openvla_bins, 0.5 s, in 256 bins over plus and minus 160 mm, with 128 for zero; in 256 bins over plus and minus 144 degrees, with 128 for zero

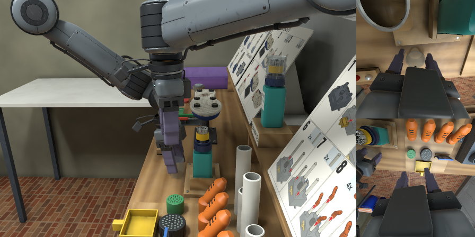R -18 32 660, 3 94 35, 18 33 -92, 46. L -6 134 923, 21 94 28, -33 34 -88, 58. Base. Camera 477, -3 -94 -34

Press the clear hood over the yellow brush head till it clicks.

128 128 128 128 128 128 124 128 128 128 128 128 128 86 128 128 128
